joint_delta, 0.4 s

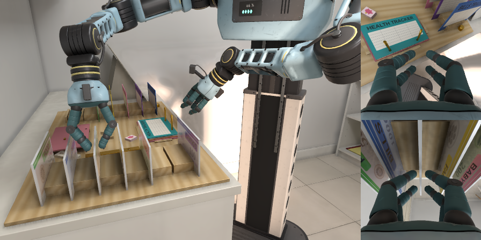R joints 69 45 -82 79 -98 63 72, 577 -218 908, 19 23 -95, -77 64 0, 15, tips 19 -15 131, 19 16 131, -19 16 131, -19 -15 131. L joints 54 0 -112 110 -162 51 -23, 174 -219 886, 6 -70 -71, -91 -34 25, 19, tips 19 18 131, 19 -18 131, -19 -18 131, -19 18 131. Torso joints 767. Base. Camera 894 213 1140, -79 -51 -34, -54 84 -2

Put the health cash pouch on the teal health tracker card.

R493497498495496491498499t500502500i500498500m500498500r500503500 L500500500500500500500501t500500500i500500500m500500500r500500499 B500500500
